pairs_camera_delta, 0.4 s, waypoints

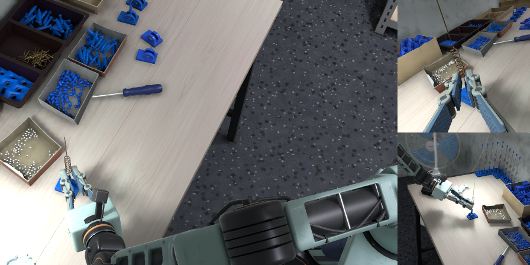R -266 94 1383, -42 -54 73, 91 -30 30, 11. Camera 1295, 10 -56 -83

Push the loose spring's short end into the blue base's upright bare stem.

position x=-1 y=+3 z=+5 rotation rx=-0.2 ry=+0.1 rz=-0.1 grip=-10
